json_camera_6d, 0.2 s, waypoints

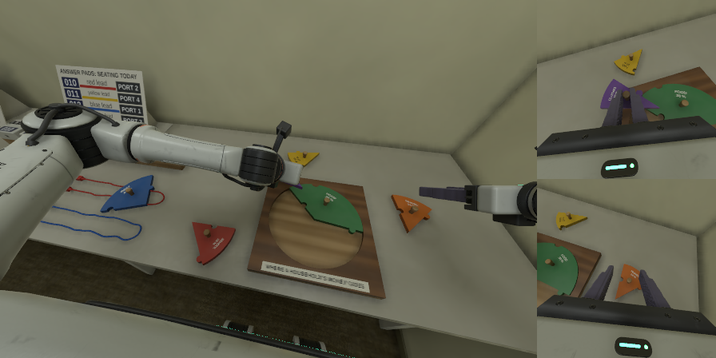R 437 33 460, 0 -2 100, 100 0 0, 60. L 50 -29 562, 26 -2 97, 93 26 -24, 16. Base. Head 10 48. Camera 1290, 0 -67 -74
{"right": {"position": [0.437, 0.033, 0.460], "rotation": [-0.001, -1.000, -0.016, 1.000, -0.001, 0.000], "gripper": 0.060}, "left": {"position": [0.050, -0.029, 0.562], "rotation": [0.250, -0.964, -0.091, 0.933, 0.265, -0.245], "gripper": 0.016}, "base": [0.000, 0.000, 0.000], "head": [0.176, 0.837]}

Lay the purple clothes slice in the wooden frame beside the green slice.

{"right": {"position": [0.438, 0.032, 0.460], "rotation": [0.002, -1.000, -0.019, 1.000, 0.002, 0.001], "gripper": 0.060}, "left": {"position": [0.080, 0.037, 0.530], "rotation": [0.210, -0.974, -0.080, 0.954, 0.222, -0.201], "gripper": 0.000}, "base": [0.000, 0.000, 0.000], "head": [0.171, 0.826]}
